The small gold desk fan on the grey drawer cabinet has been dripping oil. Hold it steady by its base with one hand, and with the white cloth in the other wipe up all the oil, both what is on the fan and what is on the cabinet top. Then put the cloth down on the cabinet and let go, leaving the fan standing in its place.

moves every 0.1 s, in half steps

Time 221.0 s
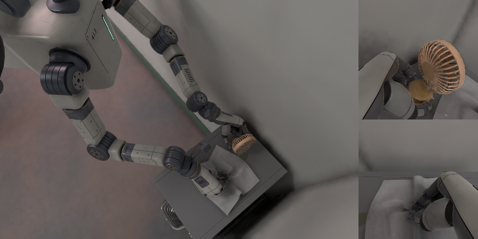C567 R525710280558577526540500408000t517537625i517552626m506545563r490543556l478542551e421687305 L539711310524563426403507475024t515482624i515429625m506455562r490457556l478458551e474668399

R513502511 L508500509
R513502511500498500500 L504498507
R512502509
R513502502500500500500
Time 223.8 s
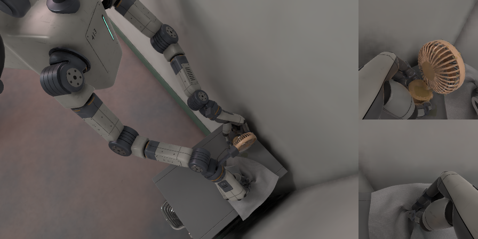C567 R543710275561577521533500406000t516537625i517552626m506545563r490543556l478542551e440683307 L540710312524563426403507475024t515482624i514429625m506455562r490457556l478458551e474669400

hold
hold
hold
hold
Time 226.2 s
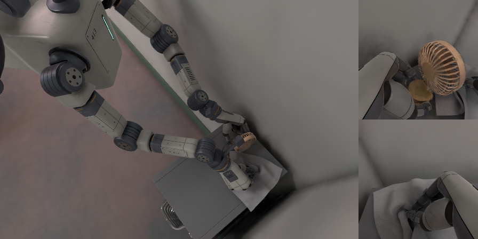C567 R548710283561577521533500406000t516537625i517552626m506545563r490543556l478542551e444683311 L540710312524563426403507475025t514482624i514429625m506455562r490457556l478458551e474669400

R509500511
R505500509
hold
hold
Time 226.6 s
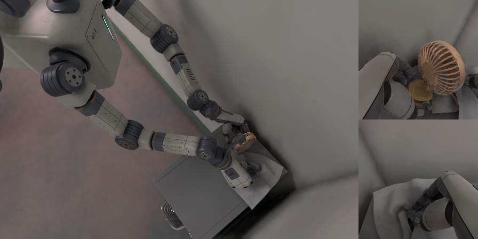C567 R549710284561577521533500406000t516537625i517552626m506545563r490543556l478542551e445683313 L540710312524563426403507475025t514482624i514429625m506455562r490457556l478458551e474669400

hold
hold
hold
hold
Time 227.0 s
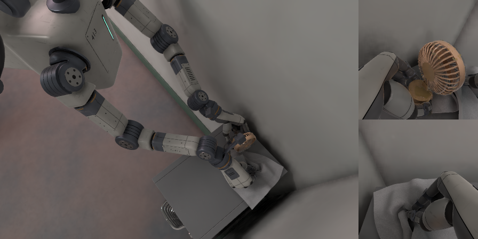C567 R549710284561577521533500406000t516537625i517552626m506545563r490543556l478542551e445683313 L540710312524563426403507475025t514482624i514429625m506455562r490457556l478458551e474669400

hold
hold
hold
hold
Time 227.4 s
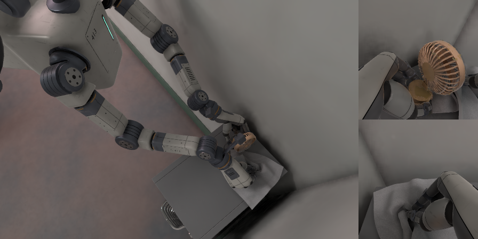C567 R549710284561577521533500406000t516537625i517552626m506545563r490543556l478542551e445683313 L540710312524563426403507475025t514482624i514429625m506455562r490457556l478458551e474669400

hold
hold
hold
hold
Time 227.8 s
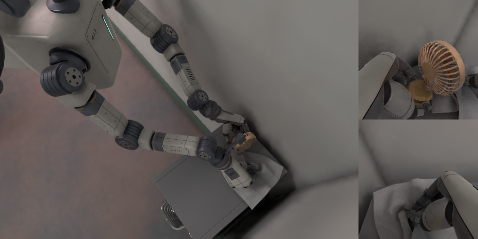C567 R549710284561577521533500406000t516537625i517552626m506545563r490543556l478542551e445683313 L540710312524563426403507475025t514482624i514429625m506455562r490457556l478458551e474669400

hold
hold
hold
hold
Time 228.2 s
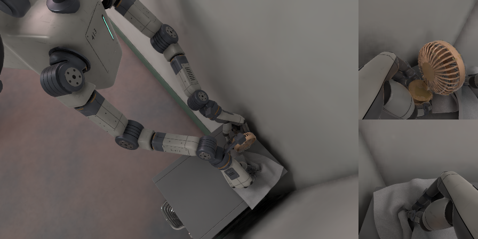C567 R549710284561577521533500406000t516537625i517552626m506545563r490543556l478542551e445683313 L540710312524563426403507475025t514482624i514429625m506455562r490457556l478458551e474669400

hold
hold
hold
hold
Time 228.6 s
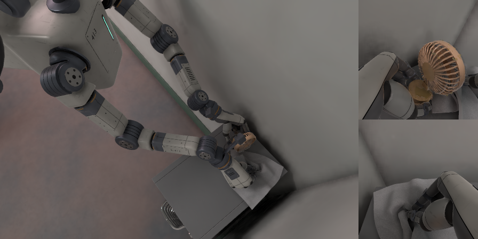C567 R549710284561577521533500406000t516537625i517552626m506545563r490543556l478542551e445683313 L540710312524563426403507475025t514482624i514429625m506455562r490457556l478458551e474669400

hold
hold
hold
hold
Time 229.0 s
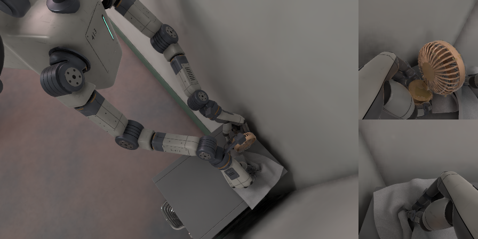C567 R549710284561577521533500406000t516537625i517552626m506545563r490543556l478542551e445683313 L540710312524563426403507475025t514482624i514429625m506455562r490457556l478458551e474669400

hold
hold
hold
R500496500496494500500
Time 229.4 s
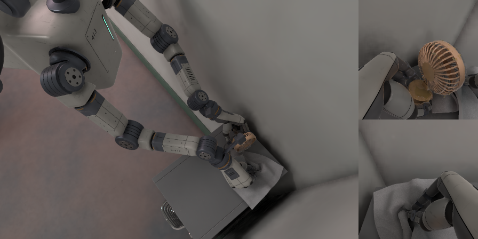C567 R549710284561577521534499406000t516537625i517552626m506545563r490543556l478542551e445683313 L540710312524563426403507475025t514482624i514429625m506455562r490457556l478458551e474669400

R501488497490484499500
R501482495486476496500
R500478493485472495500
R500476493484470493500
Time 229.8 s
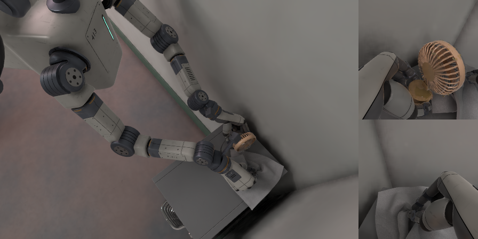C567 R549706283559577524550489414000t517537625i517552626m506545563r490543556l478542551e442682307 L540710312524563426403507475025t514482624i514429625m506455562r490457556l478458551e474669400

R500476493484470493500
R501476495484468496500
R501476495484468496500
R501476495483470494500
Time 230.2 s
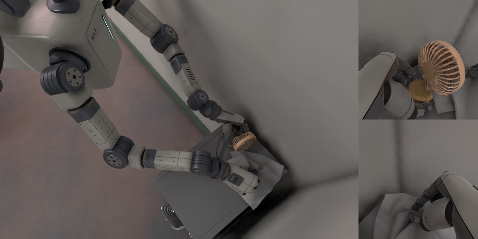C567 R550701282555579527568476431000t517537625i517552626m506545563r490543556l478542551e439678297 L540710312524563426403507475025t514482624i514429625m506455562r490457556l478458551e474669400

R500478496484470493500
R497478499484468493500
R497482502486468492500
R496482505485470490500
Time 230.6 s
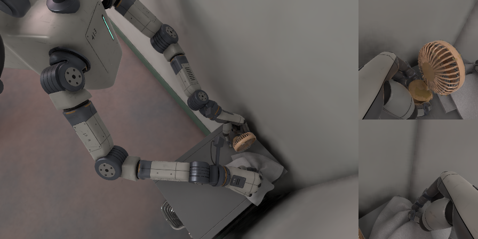C567 R549697283553579530579466450000t518537625i517552626m506545563r490543556l478542551e437671287 L540710312524563426403507475025t514482624i514429625m506455562r490457556l478458551e474669400

R496482505485470490500
R496484505485470490500
R495484503485470490500 Lt503475494
R496484505484470493500
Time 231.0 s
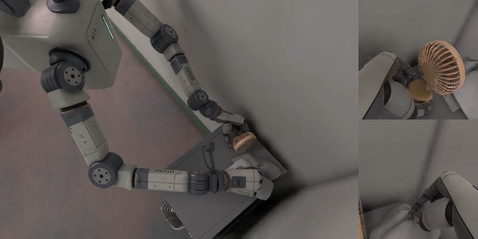C567 R548693283552579533586454476000t518537625i517552626m506545563r490543556l478542551e436664280 L540710312524563426403507475024t514482624i514429625m506455562r490457556l478458551e474669400

R497480506483468491500
R498480508485468490500
R498482508485468490500
R497484506485468490500 L500500500
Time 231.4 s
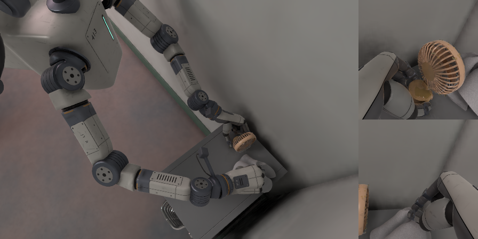C567 R547689285549580535585447502000t518538625i517552626m506545563r490543556l478542551e439664282 L540710312524563426403507475024t515482624i514429625m506455562r490457556l478458551e474669400

R495484507484468488500
R497482506482470489500
R497482506483470491500
R496482505486470492500
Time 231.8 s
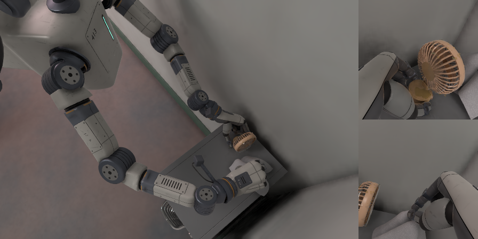C567 R546685286547581536577443528000t519538625i517552626m506545563r490543556l478542551e444662283 L540710312524563426403507475024t515482624i514429625m506455562r490457556l478458551e474669400

R496484505486470492500
R499486505486472492500
R499488505487476494500
R497490502490482494500
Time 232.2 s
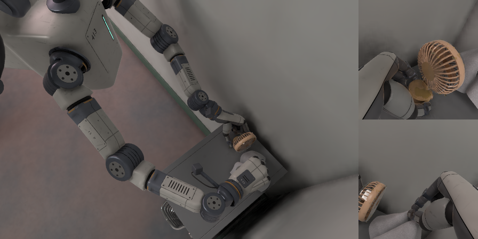C567 R546682287544582537566442548000t519538625i517551626m506545563r490543556l478542551e451657284 L540710312524563426403507475024t515482624i514429625m506455562r490457556l478458551e474669400

R497492502493488495500
R499496503496494498500
hold
hold
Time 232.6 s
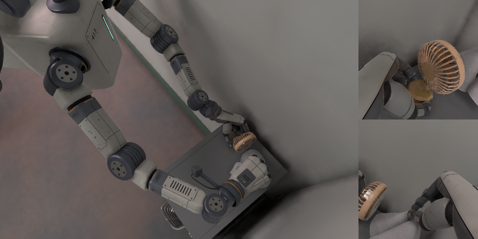C567 R545682288544582537563443552000t519538625i517551626m506545563r490543556l478542551e452656284 L540710312524563426403507475024t515482624i514429625m506455562r490457556l478458551e474669400

hold
hold
hold
hold
